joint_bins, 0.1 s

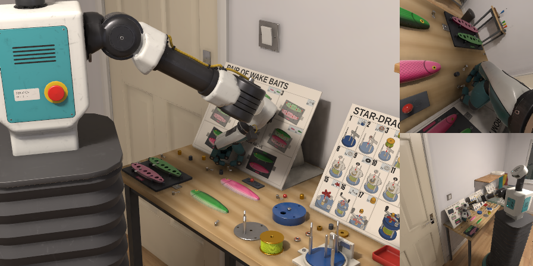R joints -7 58 74 100 -64 -98, 328 -519 10, 16 -7 -98, 40 92 0, 5, tips 17 33 107, 18 61 108, 7 44 74, -10 40 66, -22 39 59. Torso joints 443. Base. Camera -1373 -64 837, 91 -20 -38, -22 -98 -2

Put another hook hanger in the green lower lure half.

129 127 127 127 128 128 13 128 128 128 128 128 128 128 128 128 128 128 128 128 128 128 128 128 128 128
